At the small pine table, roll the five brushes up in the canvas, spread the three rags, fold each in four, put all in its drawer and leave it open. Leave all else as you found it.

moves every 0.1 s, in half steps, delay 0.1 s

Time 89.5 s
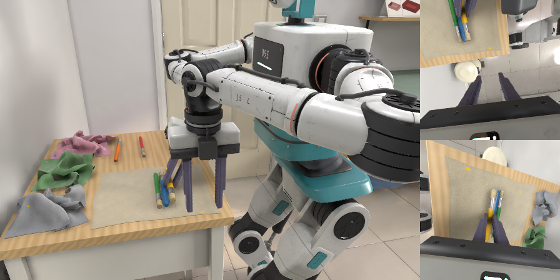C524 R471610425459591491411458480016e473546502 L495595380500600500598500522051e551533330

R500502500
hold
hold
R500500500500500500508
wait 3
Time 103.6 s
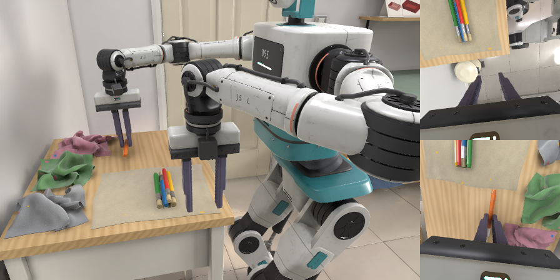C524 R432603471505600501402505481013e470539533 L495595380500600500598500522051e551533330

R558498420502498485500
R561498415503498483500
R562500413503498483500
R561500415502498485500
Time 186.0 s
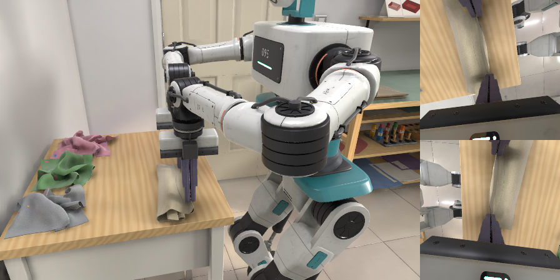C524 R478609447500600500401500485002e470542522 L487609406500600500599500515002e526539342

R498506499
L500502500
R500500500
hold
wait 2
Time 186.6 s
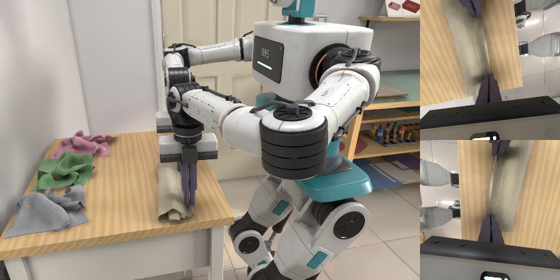C524 R478611447500600500401500485002e470543522 L486611406500600500599500515002e526540342

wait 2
R500504500 L500502500
R500506500499500497500 L500506500499500497500
R500510500500500496500 L500510500500500496500
R500512500500500496500 L500512500500500496500
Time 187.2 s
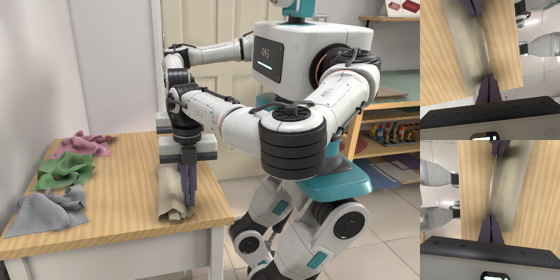C524 R478612447501600500401501485002e470544522 L486612406501600500599499515002e526540343

R500510500501500494500 L500510500501500494500
R500508500501500494500 L500508500501500494500
R500506500502500492500 L500504500502500492500
R502504501503500490515 L502502501503500490514
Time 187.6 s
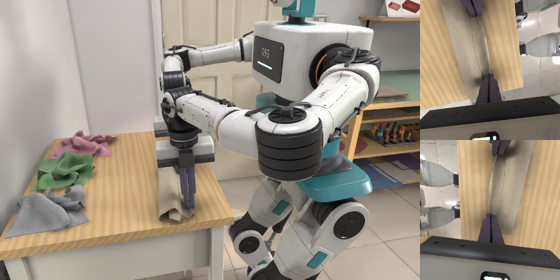C524 R478613447505600501401505485002e470545522 L486614406505600501599495515002e525541344

R503502502502500489507 L504502500505500489507
R506502501503500488516 L506502501503500488516
R510502503504500486500 L510500503501500487500
R511500502504500486516 L511500502504500486523
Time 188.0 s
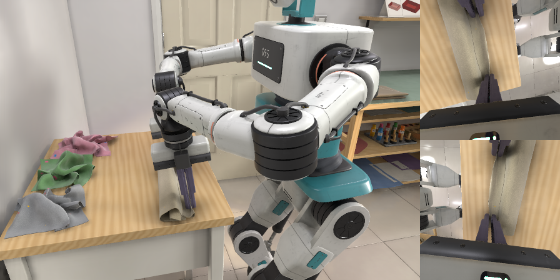C524 R479613448514599503402514485008e470546521 L487613407514599503598486515012e524542345

R508500502503500488500 L509500501503500488500
R506502501503500490504 L506498501502500489520
R506502501502500492500 L503502502501500494500e496496502
R506502501501500494500 L504502500500500496500
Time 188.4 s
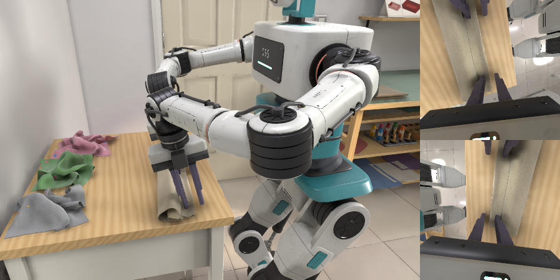C524 R480612448521598505404522485028e471546520 L489612407522597505596477515028e522542346

R510504503 L508504502
R511504505 L512504503
R516504505 L515504502501500498500
R517504506 L517504503
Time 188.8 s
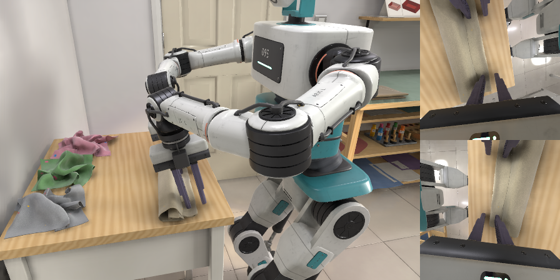C524 R482612448523597505404524485028e471547520 L491612407523597505596476515028e522541346

R517504506 L519504504
R516504505 L517504503
R512504503 L513504501
R511504502 L511504502
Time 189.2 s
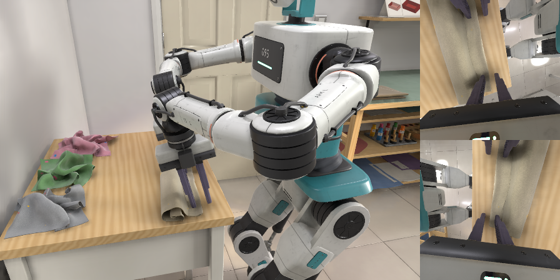C524 R485612449523597505404523486028e471547521 L494612408523597505596476515028e523542345

hold
hold
hold
R500492500500500500505 L500494500500500500505
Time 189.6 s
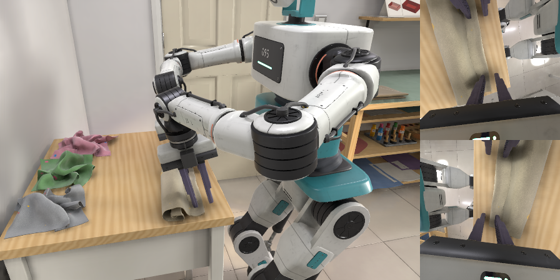C524 R486612449523597505404524485028e471547521 L494612408523597505596476515028e524542345

R497480501499500502506 L498482499499500502506
R494466499496500502500 L494466499500500504500
R491460499495502504511 L492458498499500506512
R489464498494502506500 L489462498498500508500
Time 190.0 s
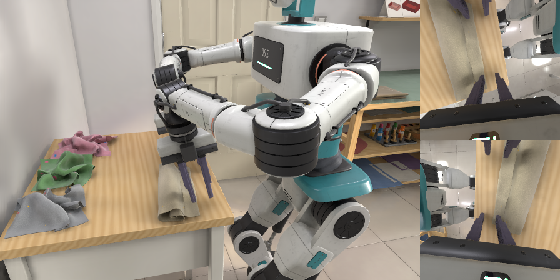C524 R485607449522598503404522485040e470545522 L494607408521598505597478515040e524540344

R488472497491502506509 L485472498499500509509
R485484491489500507500 L479484496501500510500
R476494485488500509512 L473494498503500511513
R469498479485502510500 L464500497508498514500
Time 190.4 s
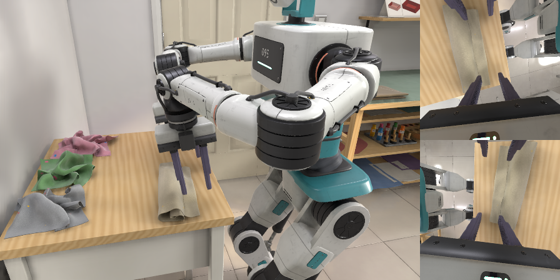C524 R482602448516599496402515485059e470542525 L490602407514599505598486515059e524537343

R465498472482502510512 L457500497511498516511
R466500468479500511500 L455500501513498517500e517496487
R469500467482500510505 L457500502511498516505e512498491
R475500471486500508500 L466498503509498512500
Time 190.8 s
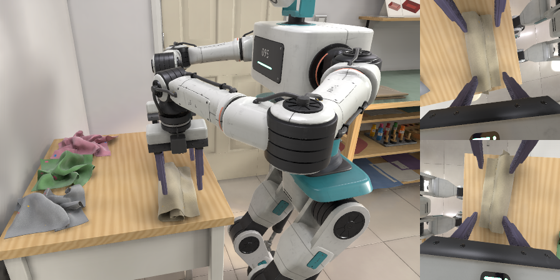C524 R475602441509598482401506484078e470543528 L481602407502599513599496516078e527537341

R484500476490500505500 L479500504506500509500
R493506484 L488506504504500505500
R500514488 L496516507
R503526490 L499526506
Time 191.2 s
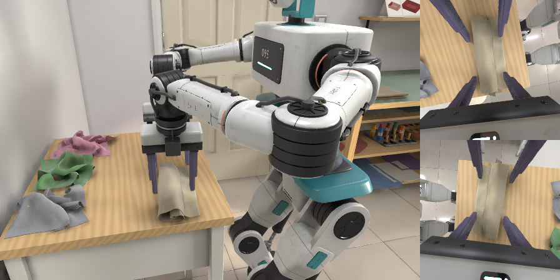C524 R472602437505597476401502484078e470544528 L476603408497599517599501516078e529538340

R502532492 L499532506
R501534494 L499536506
R501534494 L500534504
R500528496 L501528503
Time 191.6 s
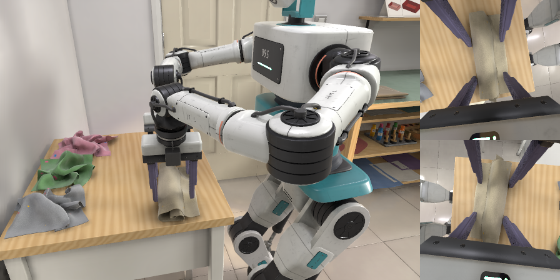C524 R472609435505597477401502484078e471548526 L476610409497599517599500516078e528541341

R502518497 L499518502
R501508498 L499510502
R500504500
hold
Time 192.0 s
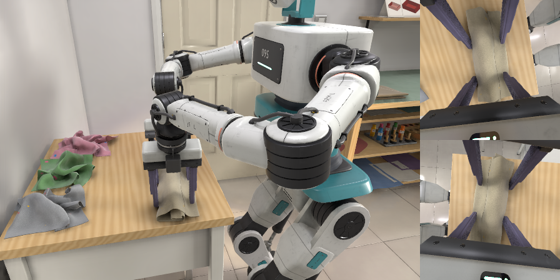C524 R473613434505597476401501484078e471550525 L476613410497599517599500516078e528543342

hold
hold
R500500500500500500497 L501500498500500500497
R500500500500500500496
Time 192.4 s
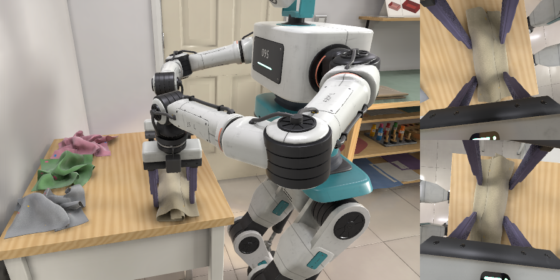C524 R473613435505597476401501484078e471550526 L476613410497599517599501516078e528543342

R500500500500500500508 L500500500
R500500500500500500497 L500500500500500500508
L500500500500500500497
hold
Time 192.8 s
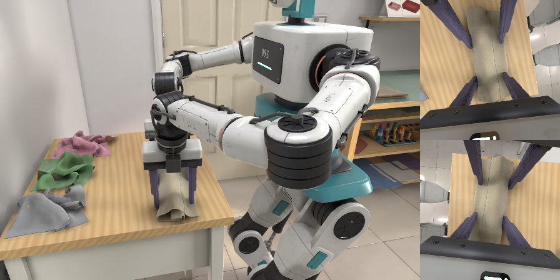C524 R473613435505597476401501484074e471550526 L476613410497599517599500516075e528543342

R500500500500500500508
R500500500500500500497
L500500500500500500497
hold
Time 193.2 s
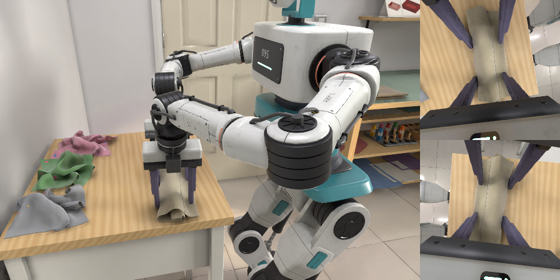C524 R473613434505597476401501484071e471550526 L476613410497599517599500516070e528543342

R500500500500500500497 L500500500500500500497
hold
R500500500500500500497 L500500500500500500497
hold
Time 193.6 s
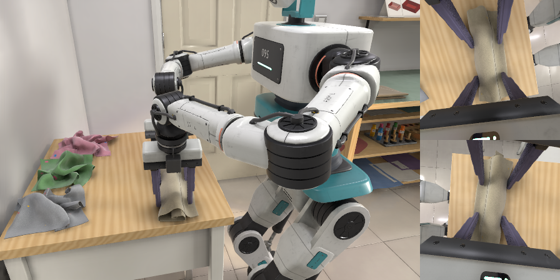C524 R473613434505597476401501484062e471550526 L476613410497599517599500516064e528543342

R500500500500500500497 L500500500500500500497
hold
R500500500500500500497 L500500500499500502497
hold
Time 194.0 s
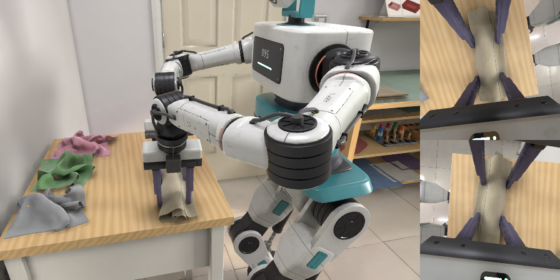C524 R473613434505597476401501484056e471550526 L476613410497599517599501516058e528543342

R500500500500500500497 L500500500500500500497
hold
R500500500500500500497 L500500500500500500497
hold
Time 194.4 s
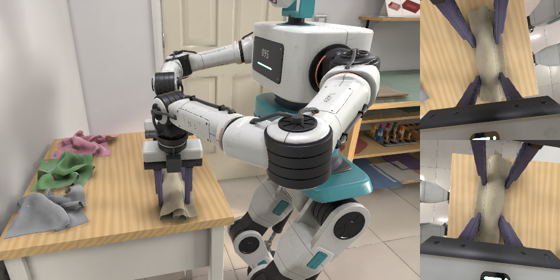C524 R473613434505597476401501484054e471550526 L476613410496599517599501516055e528543342

R500500500500500500497 L500500500500500500497
hold
R500500500500500500497 L500500500500500500497
hold
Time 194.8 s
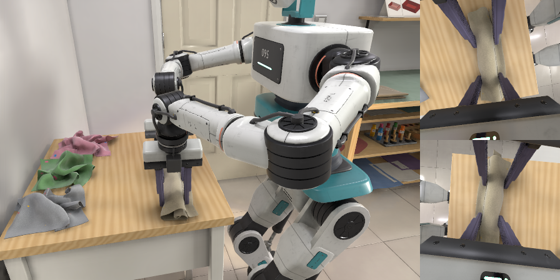C524 R472613434505597476401501484047e471550526 L476613410496599517599501516047e528543342

L500500500500500500497
hold
R500502500500500500497 L500502500500500500497
R500502500500500500496
